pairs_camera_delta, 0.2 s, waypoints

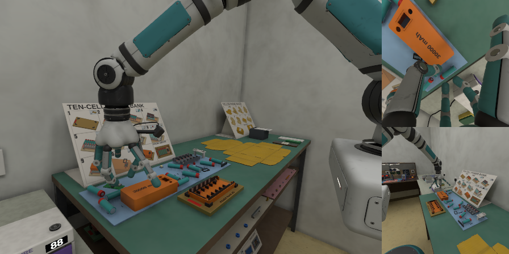R -181 126 485, -3 97 22, -74 13 -66, 33, tips 0 -25 147, 113 -37 129, 15 20 147, -14 20 147, -113 -37 129. Base. Camera 305, 3 -99 -16

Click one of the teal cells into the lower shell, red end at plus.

position x=-29 y=+16 z=-5 rotation rx=-2.6 ry=-0.2 rz=+0.3 grip=-14 thumb thumb_x=+0 thumb_y=+6 thumb_z=-3 index index_x=-1 index_y=+0 index_z=+1 middle middle_x=-3 middle_y=-4 middle_z=-2 ring ring_x=+3 ring_y=-5 ring_z=-3 little little_x=+1 little_y=+1 little_z=+1 | base forward=+0 left=+0 turn_left=+0.0
